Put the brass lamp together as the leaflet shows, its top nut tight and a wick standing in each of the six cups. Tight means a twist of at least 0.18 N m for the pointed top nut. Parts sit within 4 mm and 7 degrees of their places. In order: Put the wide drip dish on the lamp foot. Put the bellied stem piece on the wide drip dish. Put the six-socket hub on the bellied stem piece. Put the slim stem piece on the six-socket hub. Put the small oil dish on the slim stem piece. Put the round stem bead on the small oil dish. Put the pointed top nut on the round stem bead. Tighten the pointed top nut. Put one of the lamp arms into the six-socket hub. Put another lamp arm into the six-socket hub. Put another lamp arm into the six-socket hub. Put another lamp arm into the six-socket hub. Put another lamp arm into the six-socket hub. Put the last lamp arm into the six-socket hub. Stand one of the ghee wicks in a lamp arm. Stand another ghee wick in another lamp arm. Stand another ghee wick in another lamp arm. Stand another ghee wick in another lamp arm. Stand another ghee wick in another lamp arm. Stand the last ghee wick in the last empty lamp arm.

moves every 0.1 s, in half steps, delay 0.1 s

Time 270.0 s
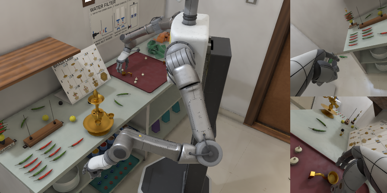C537 R463785719500600499436499423051t513518634i526585635m507585635r489543571e529681699 L452747434500600500600500496000t527415602i531381631m506457570r489459564e564706432

R501516497t502509500i500489500m500489500
R504504498503500501500t500503499i499499500m500498499
Rt501516496i499494498m500493497r500500498
Rt503532489i498486496m500486494r500500497
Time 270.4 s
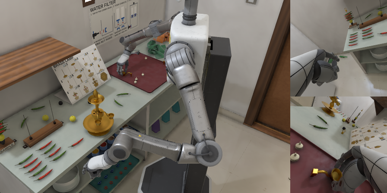C537 R462790718500600500436500423033t515526634i526575635m507575635r489543571e526685696 L452747434500600500600500496000t527415602i531381631m506457570r489459564e564706432

Rt504538484i498480494m499481492r500500497
R500496500t504536485m499482493r500500497
Rt504537485i497478494m499480493r500500497
Rt503535485r500500497
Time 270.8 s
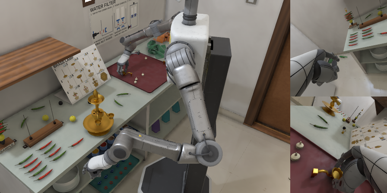C537 R463790719500600500436500423027t516532632i526575635m506574634r489543568e527685696 L452747434500600500600500496000t527415602i531381631m506457570r489459564e564706432

Rt503536485r500501497
Rt503534486i497481494m500483493r500501497
Rt502531489i497483495m500485495r500501497
Rt501527491i498485496m500487496
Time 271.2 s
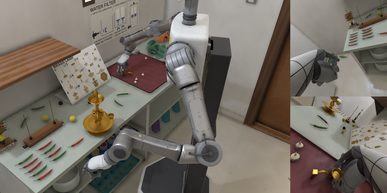C537 R463790719499600500436500423026t515530633i526574635m506573634r489544563e527685696 L452747434500600500600500496000t527415602i531381631m506457570r489459564e564706432

Rt501524492i498487496m500489496r500501498
R504496498t500522493i498488497m501490496
Rt500520494i498489497m501491497r500502499
Rt500520494
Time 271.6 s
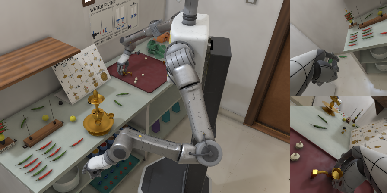C537 R463790719500600500436500423027t515530633i526574635m506573635r489545561e527685696 L452747434500600500600500496000t527415602i531381631m506457570r489459564e564706432

Rt500522493
Rt501525492i498488497m500489496
R501484497t501528490i498485496m499487495e500484509
R501462497t501530488i498484495m499486494
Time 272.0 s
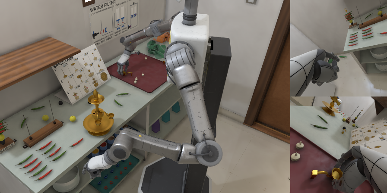C537 R463790719499600500436500423027t515530633i526574635m507573635r489547560e527685696 L452747434500600500600500496000t527415602i531381631m506457570r489459564e564706432

R501442484t501530489
R505432458499496498500t501530489
R509440428499492498500t501530489i497484495
R509458399497490499500t501529489i497485495m500488495e529442524
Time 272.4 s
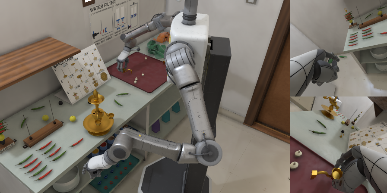C537 R463778713500600501437501422027t515530633i527573635m506572634r489547560e537670706 L452747434500600500600500496000t527415602i531381631m506457570r489459564e564706432

R509472381497490499500t501528490i497486496m500489496e512454516
R510478379497490499500t500526491e501462511
R510478379497488499500t500526491i498487496
R510478379497488499500t500526491
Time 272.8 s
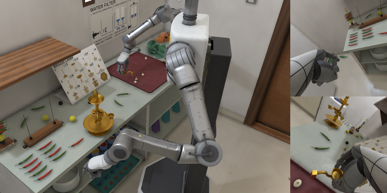C537 R465772687501600500443501418027t515530633i526574635m506572634r489547560e538660708 L452747434500600500600500496000t527415602i531381631m506457570r489459564e564706432

R510478379497488499500t500526491
R509478377498488496500t500526491e463478495
R508480379498488496500t500526491e455478492
R508480379497490499500t500526491i498486496
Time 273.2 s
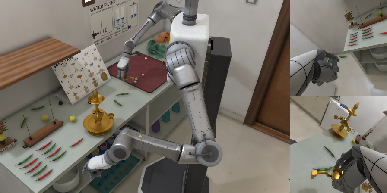C537 R467768664503600500450501413027t515530633i526574635m506572634r489547560e533656708 L452747434500600500600500496000t527415602i531381631m506457570r489459564e564706432

R512482378497490499500t499526491
R514482377497488499500t499526491m501489497
R513482380497488499500t499526491
R511482380499490498500t499526491
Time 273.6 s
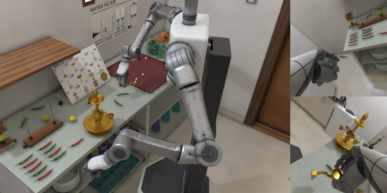C537 R469764637504600499458501409027t515530633i526573635m506573634r489547560e526658705 L452747434500600500600500496000t527415602i531381631m506457570r489459564e564706432

R508484379500490500500t499525491i497487496m500489496
R508484379498488501500t499524492m499490496
R508484379497488499500t499523492
R508484379499490498500t499524492
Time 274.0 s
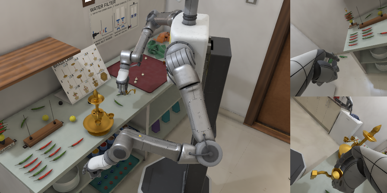C537 R471761610505600500466501406027t515530633i526574635m507573635r489547560e520672699 L452747434500600500600500496000t527415602i531381631m506457570r489459564e564706432

R506486380499490498500t499525491
R504484379497488499500t499527491i498486496m500489496
R499486379497488499500t499527490i498485496
R498486380499488498500t499528490m500488496
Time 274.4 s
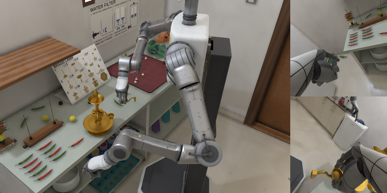C537 R472758583507600500474501403027t515530633i526574635m506573634r489547560e507685686 L452747434500600500600500496000t527415602i531381631m506457570r489459564e564706432

R491486381499488498500t499528490
R483486382497488499500t499528490
R468486387498488501500t499527491
R451486395500488500500t498526491m500489496
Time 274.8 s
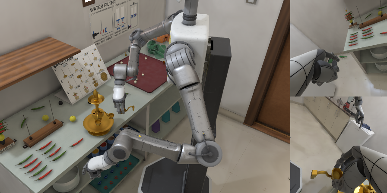C537 R470756557509600500483501401027t515530633i526574635m506573635r489547560e492692665 L452747434500600500600500496000t527415602i531381631m506457570r489459564e564706432

R432486406499488498500t498526491i498486496
R418488417497488499500t498525491
R405488433497488499500t498525491
R395488449500488500500t498525492
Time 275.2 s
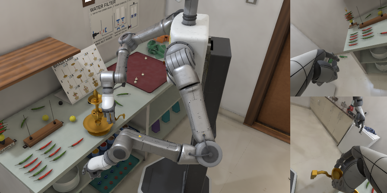C537 R456754535511599501493502400027t515530633i526574635m506573635r489547560e476686641 L452747434500600500600500496000t527415602i531381631m506457570r489459564e564706432

R386488473500488500500t498525492
R384488501500486500500t498525492
R385488529498486501500t498525492m501490497
R391490550500488500500t497525492
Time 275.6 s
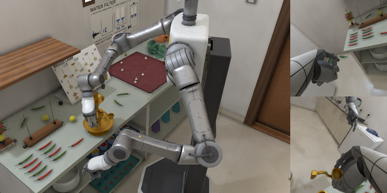C537 R428752528512599503505502400027t515530633i526574635m506573635r489547560e467677618 L452747434500600500600500496000t527415602i531381631m506457570r489459564e564706432

R408496564500488500500t497525492
R432500571500488500500t497524492i497487496
R469504567t497523492m500490497e492486482
R515510557503498501500t497523492m500491497e497498552
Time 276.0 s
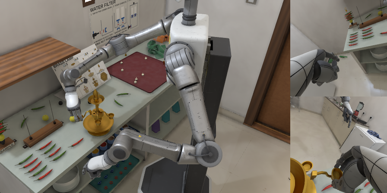C537 R410752540513599502514501401027t515530634i526574635m507573635r489547560e466675608 L452747434500600500600500496000t527415602i531381631m506457570r489459564e565706432

R535514543t497523492e503510569
R530522528t497525491i498486496m499489496
R517518512t497526491
R507508501t497526491
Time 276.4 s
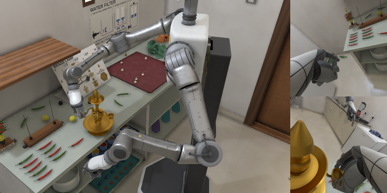C537 R414756549513599503514501401027t515530633i526574635m507573635r489547560e467676620 L452747434500600500600500496000t527415602i531381631m506457570r489459564e565706432

Rt497526491
Rt497526491
Rt497526491
Rt497526491
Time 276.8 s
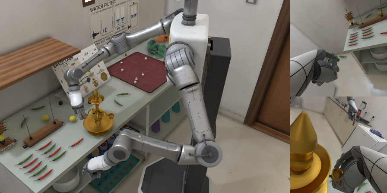C537 R414757549513599504514502401027t515530633i526574635m507573635r489547560e467677620 L452747434500600500600500496000t527415602i531381631m506457570r489459564e565706432

Rt497526491
R504498505t497526491
Rt497526491
Rt497526491
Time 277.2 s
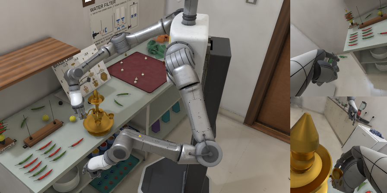C537 R414757549513599504514502401027t515530633i526574635m507573635r489547560e467677620 L452747434500600500600500496000t527415602i531381631m506457570r489459564e565706432

Rt497526491
Rt497526491
R503496503t497526491
R504496505495500503500t496526491
R505496506487500506500t496526491
R505496506488500508500t496526491
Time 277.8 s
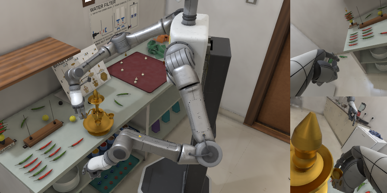C537 R415757550511599499514498401027t515530633i526574635m507573635r489547560e468678624 L452747434500600500600500496000t527415602i531381631m506457570r489459564e565706432

R504500505t496526491
Rt496526491
R503502501t496526491
R503504501t496526491
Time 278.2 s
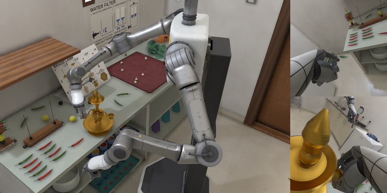C537 R415758550509600497515496401027t515530633i526574635m507573635r489547560e469680626 L452747434500600500600500496000t527415602i531381631m506457570r489459564e565706432

R503508501t496526491
R503506503t496526491
Rt496526491
Rt496526491
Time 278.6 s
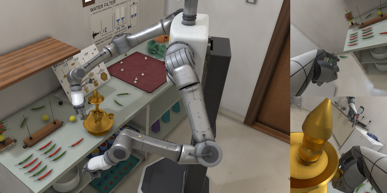C537 R415760550509600497515496401027t515530633i526574635m507573635r489547560e469681624 L452747434500600500600500496000t527415602i531381631m506457570r489459564e565706432

Rt496526491
Rt496526491
R503502501t495526491
R503510501499500498500t495526491
R504512500t495526491
R503512503t495526491
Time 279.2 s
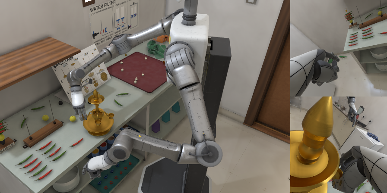C537 R415761550510599497514495401027t515530633i526574635m507573635r489547560e469681623 L452747434500600500600500496000t527415602i531381631m506457570r489459564e565706432

R503506503t495526491
Rt495526491
R505498502500498500500t495526491
Rt495526491
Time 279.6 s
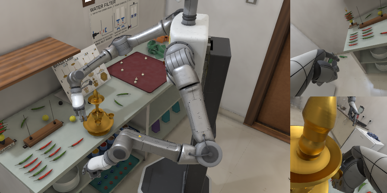C537 R415763550510599497514495401027t515530633i526574635m506573635r489547560e470682622 L452747434500600500600500496000t527415602i531381631m506457570r489459564e565706432

Rt495526491i498485496
R503498503t496522493i498488497m500491497
Rt498509498i499495499m500496499
Rt500499500i499500500m500501500
Ri500501500
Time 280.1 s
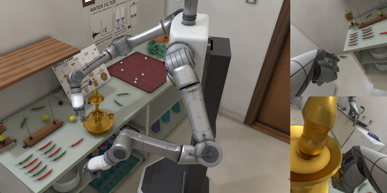C537 R415763550510599497515495401029t515529634i526575635m506574635r489547560e470682621 L452747434500600500600500496000t527415602i531381631m506457570r489459564e565706432

hold
Rt500500499i500501500m500500499
Rt500498500i500502500m500502500
Rt499493500i500506500m500506500r500499502
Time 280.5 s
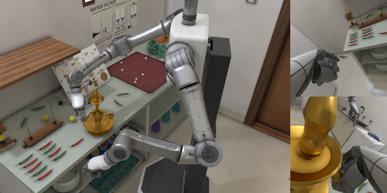C537 R415763550510599497515495401032t515528633i526576635m506575635r489547560e470682621 L452747434500600500600500496000t527415602i531381631m506457570r489459564e565706432

Rt499492501i500506500m500508500r500498505
Rr500499506
Ri500501500m500501500r500499506
Rr500499505
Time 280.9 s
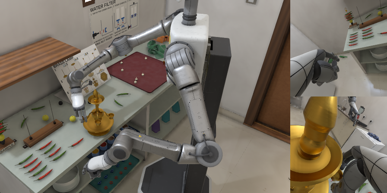C537 R415763550510599497515495401046t514520634i526582635m506583635r489545566e470682621 L452747434500600500600500496000t527415602i531381631m506457570r489459564e565706432

Rr500498504
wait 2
Rr500500501
hold
R503498501
hold
